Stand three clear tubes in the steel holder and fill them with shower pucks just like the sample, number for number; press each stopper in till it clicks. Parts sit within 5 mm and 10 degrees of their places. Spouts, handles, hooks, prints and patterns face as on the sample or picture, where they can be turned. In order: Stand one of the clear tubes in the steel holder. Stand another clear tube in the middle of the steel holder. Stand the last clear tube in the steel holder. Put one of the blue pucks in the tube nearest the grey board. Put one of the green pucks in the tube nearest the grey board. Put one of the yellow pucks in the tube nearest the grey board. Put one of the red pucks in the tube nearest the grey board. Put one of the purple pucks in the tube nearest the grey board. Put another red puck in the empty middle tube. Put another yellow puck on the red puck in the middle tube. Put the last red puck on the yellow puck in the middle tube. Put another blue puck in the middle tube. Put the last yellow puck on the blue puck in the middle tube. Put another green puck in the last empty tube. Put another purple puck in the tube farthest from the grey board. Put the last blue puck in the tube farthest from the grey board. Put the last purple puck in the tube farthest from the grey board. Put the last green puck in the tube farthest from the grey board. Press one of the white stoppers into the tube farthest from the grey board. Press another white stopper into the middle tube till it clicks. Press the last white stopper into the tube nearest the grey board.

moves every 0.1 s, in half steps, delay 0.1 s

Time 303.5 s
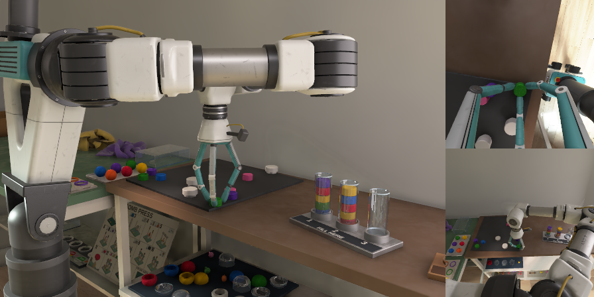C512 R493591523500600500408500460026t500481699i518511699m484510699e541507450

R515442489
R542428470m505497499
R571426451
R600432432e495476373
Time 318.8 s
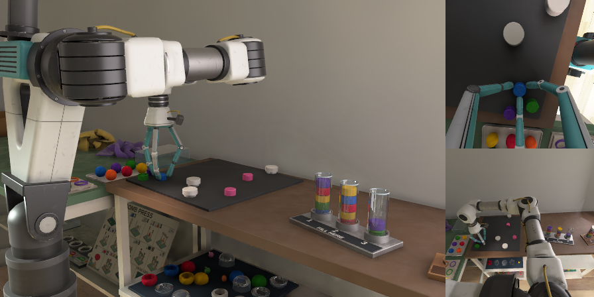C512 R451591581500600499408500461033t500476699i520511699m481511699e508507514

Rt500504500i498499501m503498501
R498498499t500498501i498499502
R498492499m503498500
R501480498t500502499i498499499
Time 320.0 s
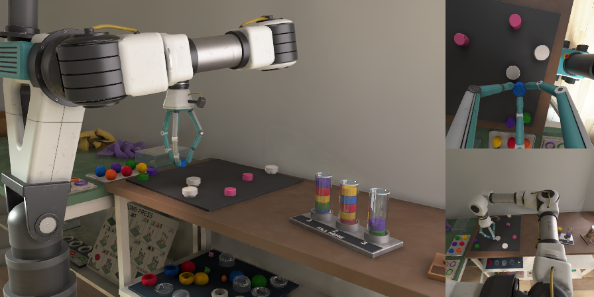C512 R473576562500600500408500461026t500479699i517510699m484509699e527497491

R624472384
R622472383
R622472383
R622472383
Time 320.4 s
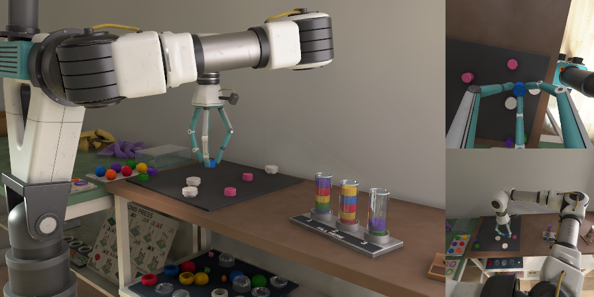C512 R494572543500600500408500461026t500479699i517510699m484509699e538496465

R624474384
R625472382e513500339
R624472384e503500337
R625472382e492502348
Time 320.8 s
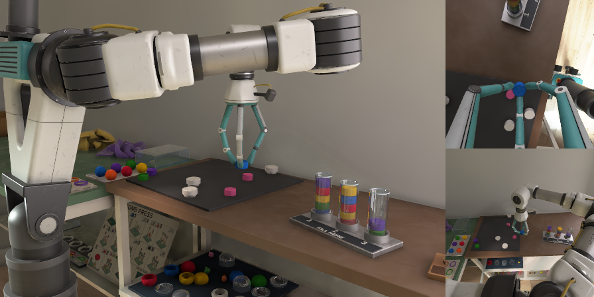C512 R512568526500600500408500461026t500479699i517510699m484509699e541497445

R622472383e483506353
R624472384
R624472384i494497498m507497498
R624472384
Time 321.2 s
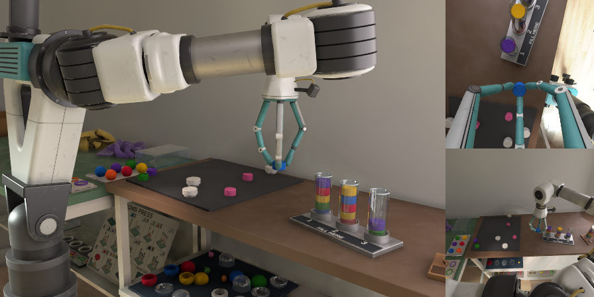C512 R535564504500600500408500460026t500479699i517510699m484510699e538497416

R622472383
R622472383
R622474383
R621476387e471502437
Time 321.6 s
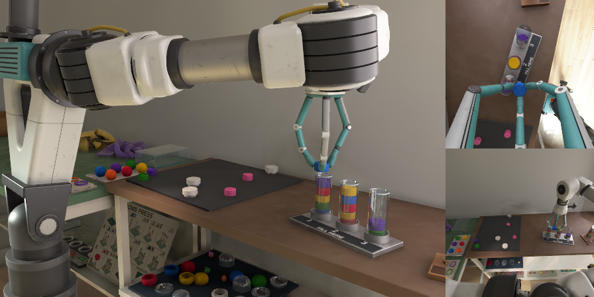C512 R556560485499600500408499461026t500479699i517510699m484510699e532500401

R610484397
R593496412
R563514439
R536526463
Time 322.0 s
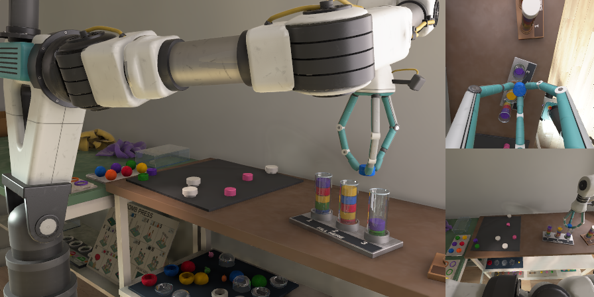C512 R571558471499600500408499460026t500479699i517510699m484510699e529500395

R515524484i493498498m506496498
hold
R498502499
hold
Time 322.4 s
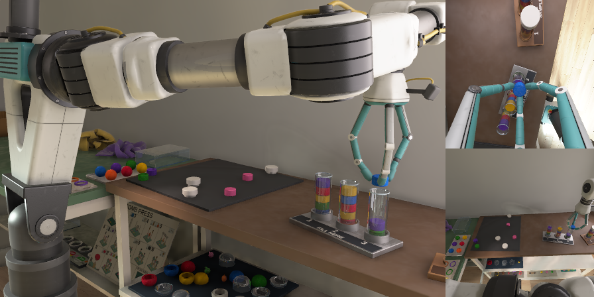C512 R575562468500600500408500460026t500479699i516511699m484510699e528501393

hold
hold
hold
R495496502
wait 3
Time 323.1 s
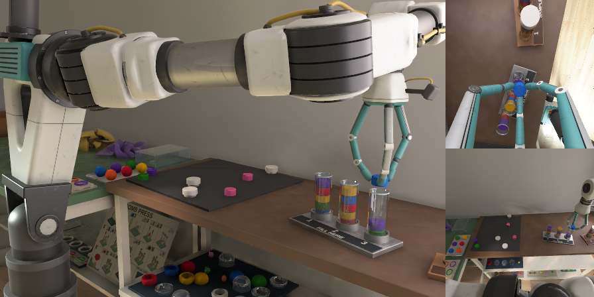C512 R574562468500600499408500461026t500479699i516511699m484510699e528501393

Ri494496499m507497499
hold
hold
R499500502
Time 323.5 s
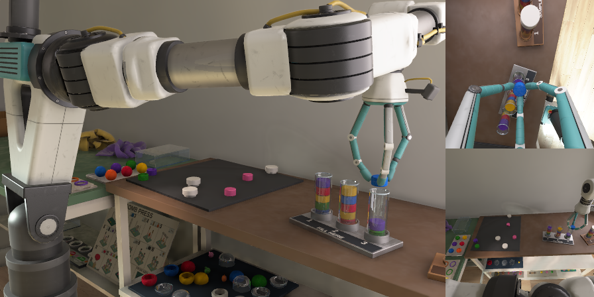C512 R574562468500600499408500461027t500480699i517511700m484510700e528501393

R500506504
R502510505
R500514504
R499514502
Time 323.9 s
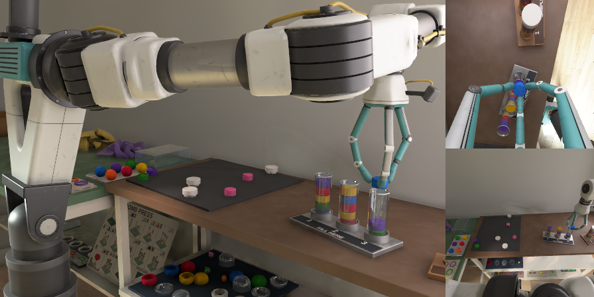C512 R575564469500600499408500460027t500480699i517511700m484510700e529502393

R497514501t500504499i495498498m505497498
R498510499t500501500i498499500m502499500
R497506501t500499500i501500500m499500500
Rt500499500i501501500m499501500
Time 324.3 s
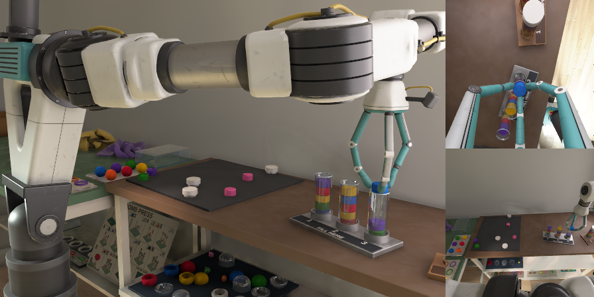C512 R575566469500600499408500461028t500479699i517511700m484511700e529502393

Rt500498500i502501500m498501500
R496492500t500497500i502501500m498501500
R496484500t500495500i505503500m494503500
R491466505i505502500
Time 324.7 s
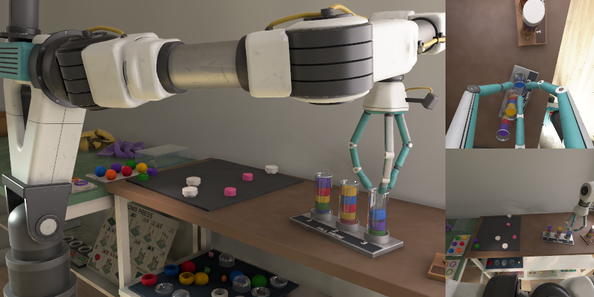C512 R575566469500600499408500461033t500476699i520512700m481512700e529502393

R481450516
R456446541
R428456566
R401478592500498500500m500499499
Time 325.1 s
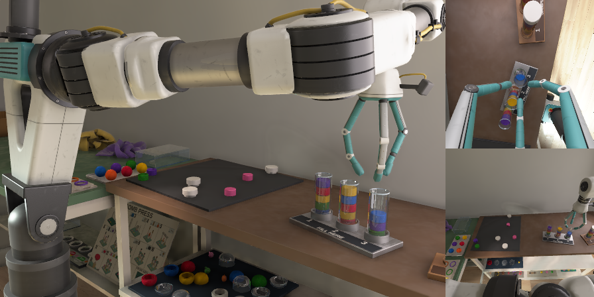C512 R570558474500600500408500461042t500473699i524514700m477514700e530500396

R383498610500496500500e525486555
R375512620500494500500e528486565
R371520623500492500500e531486579
R369522624502492501500e531488590
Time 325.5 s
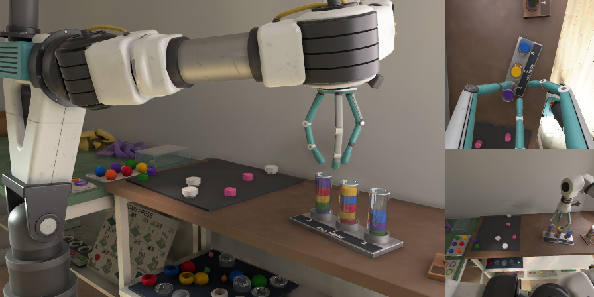C512 R554559490501600499409501459041t500473699i524514700m477513699e533498403

R369522622502492501500
R369520622502492501500
R367520622502492501500
R369522624501492503500
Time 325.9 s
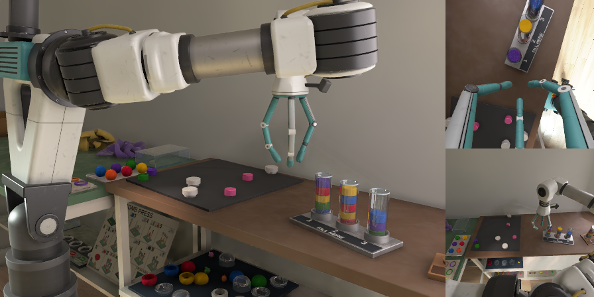C512 R533563510501600499411501454041t500473699i524514700m477513699e538496419

R369522624501492503500e510494642
R369522622502492501500
R369520622502492501500
R369520622502492501500
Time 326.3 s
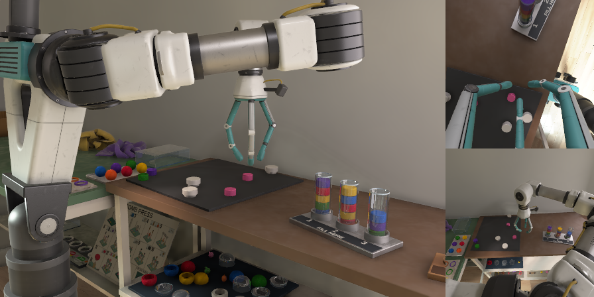C512 R512567530501600500413500450041t500473699i524514700m477513699e541495443

R369520622502492501500
R369522622502492501500
R369520622502492501500e445504655
R369522622502492501500
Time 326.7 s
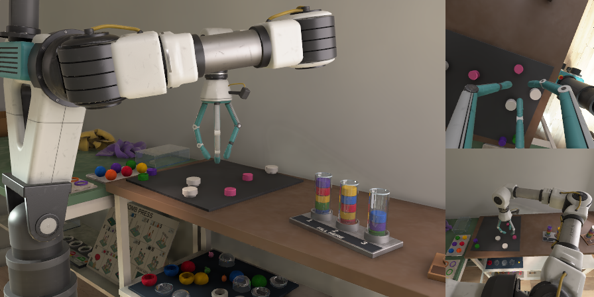C512 R489571553500600500416500446041t500473699i524514700m477513699e534496477

R370522620500492500500
R370522620502492501500
R369522622502492501500
R369522622503492499500
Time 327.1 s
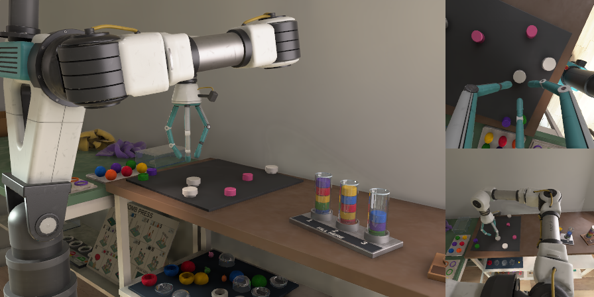C512 R471574570500600499418500443041t500473699i524514700m477513699e524496496

R371524619503494499500
R381530610
R398536595502498501500
R428540568
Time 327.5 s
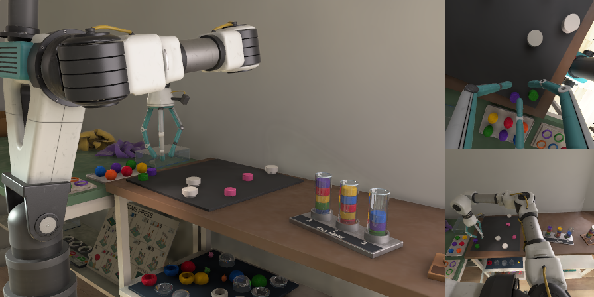C512 R448580591500600499420500440041t500473699i524514700m477513699e500501520

R457542539
R481530516
hold
R496504500
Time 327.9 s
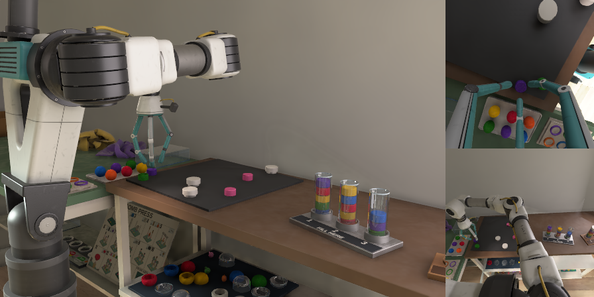C512 R443585596500600500420500440041t500473699i524514700m477513699e494504524

R498500499
hold
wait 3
R499498497
R501498496
